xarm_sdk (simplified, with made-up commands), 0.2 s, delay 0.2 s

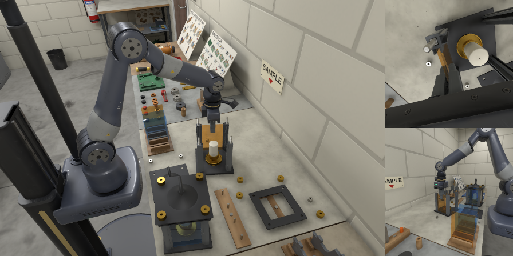R 505 89 986, 0 0 -100, -23 -97 0, 4. Base. Camera 257 -685 1652, 16 76 -63, 97 -24 -5
arm.set_servo_cartesian([504.5, 89.1, 985.5, -179.9, -0.1, -13.2])
arm.set_gripper_position(28)
base.move(0.0, 0.0, 0.0)

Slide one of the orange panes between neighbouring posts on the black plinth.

arm.set_servo_cartesian([504.2, 89.0, 984.1, -179.9, -0.1, -13.2])
arm.set_gripper_position(183)
base.move(0.1, 0.0, 0.0)
